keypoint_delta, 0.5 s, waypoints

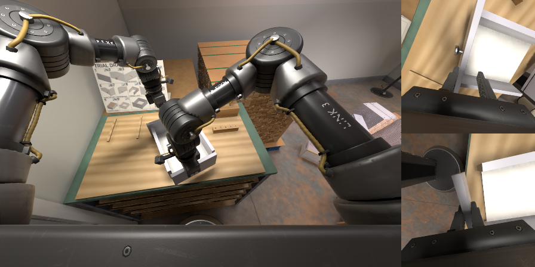R -46 510 214, 1 100 -1, -49 1 87, 15. L -185 462 492, 9 99 -5, 50 -9 -86, 42. Base. Head 0 52. Camera 1514, 0 79 61, 100 0 0

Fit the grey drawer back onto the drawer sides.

R490546519494500513508499488 L499509498476508511480497515
